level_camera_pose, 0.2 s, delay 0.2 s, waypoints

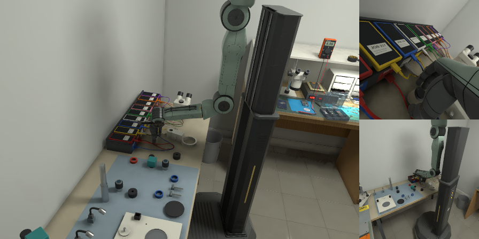R -95 945 1340, 0 100 0, -8 0 100, 51, tips 19 21 148, 27 91 150, 5 91 150, -16 91 146. Base. Camera 1745, 3 52 86, 100 -6 0
R476736585500600500492500600051t500500500i500500500m500500500r500500500 B500500500

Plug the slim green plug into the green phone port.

R476726585500600500492500600050 B500500501
